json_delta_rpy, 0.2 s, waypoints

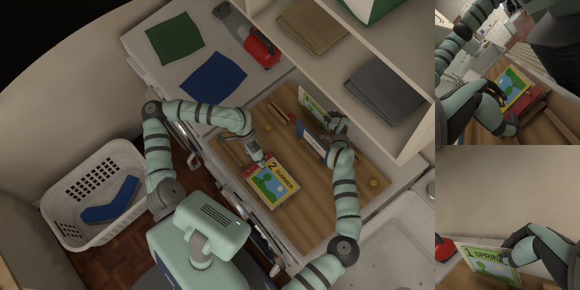R 701 155 988, 2 85 -53, 100 -1 1, 4, tips 13 30 105, 18 47 105, 4 47 106. L 424 213 916, -2 -1 -100, 0 100 -1, 18, tips 14 -18 91, 14 -60 92, 6 -37 61. Base. Camera 144 -268 2485, 13 36 -92, 78 -61 -13

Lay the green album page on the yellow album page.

{"right": {"position": {"x": -0.2, "y": 0.5, "z": 0.3}, "grip": 0.00, "thumb": {"thumb_x": 0.0, "thumb_y": -1.1, "thumb_z": -0.1}, "index": {"index_x": 0.0, "index_y": -5.0, "index_z": 0.0}, "middle": {"middle_x": -0.5, "middle_y": 0.5, "middle_z": -0.5}}, "left": {"position": {"x": 0.5, "y": 30.2, "z": 11.1}, "rotation": {"roll": 0.4, "pitch": 0.1, "yaw": 3.8}, "grip": 0.21, "thumb": {"thumb_x": 0.0, "thumb_y": -0.2, "thumb_z": 0.0}, "index": {"index_x": -0.1, "index_y": -0.3, "index_z": -0.1}, "middle": {"middle_x": 0.0, "middle_y": 0.3, "middle_z": 1.3}}, "base": {"forward": 0.1, "left": 0.0, "turn_left": 0.0}}
